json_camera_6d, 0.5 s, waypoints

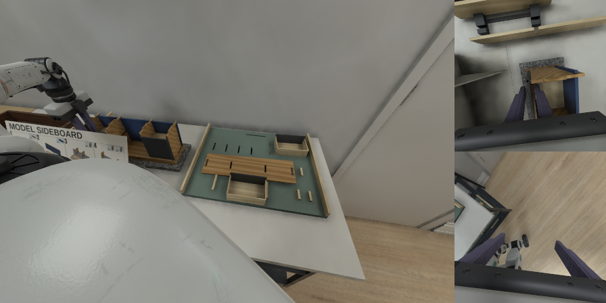R 455 276 62, 0 71 71, 37 66 -66, 128. L -546 -61 673, 0 71 71, 17 -70 70, 23. Base. Head 43 45. Camera 1360, 0 -71 -71
{"right": {"position": [0.455, 0.276, 0.062], "rotation": [0.927, -0.263, 0.265, 0.374, 0.655, -0.657], "gripper": 0.128}, "left": {"position": [-0.546, -0.061, 0.673], "rotation": [-0.986, -0.117, 0.117, 0.166, -0.697, 0.698], "gripper": 0.023}, "base": [0.000, 0.000, 0.000], "head": [0.751, 0.784]}

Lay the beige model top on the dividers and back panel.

{"right": {"position": [0.455, 0.276, 0.062], "rotation": [0.927, -0.264, 0.265, 0.374, 0.655, -0.657], "gripper": 0.128}, "left": {"position": [-0.542, -0.125, 0.610], "rotation": [-0.986, -0.118, 0.116, 0.166, -0.696, 0.698], "gripper": 0.023}, "base": [0.000, 0.000, 0.000], "head": [0.749, 0.784]}
